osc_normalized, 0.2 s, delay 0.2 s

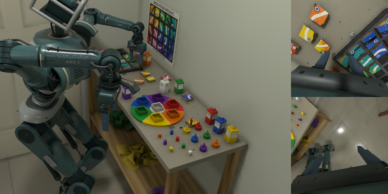R 361 -411 301, 0 0 -100, 0 -100 0, 110. L 299 495 85, 0 1 -100, -91 41 0, 60. Base. Camera 566 -1245 923, -9 84 -53, 99 15 7

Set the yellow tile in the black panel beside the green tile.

[0.000, 0.000, 0.000, 0.000, 0.000, 0.000, -1.00, 0.226, -0.169, -0.051, 0.001, -0.008, -0.237, -0.09, 0.000, 0.000, 0.000]
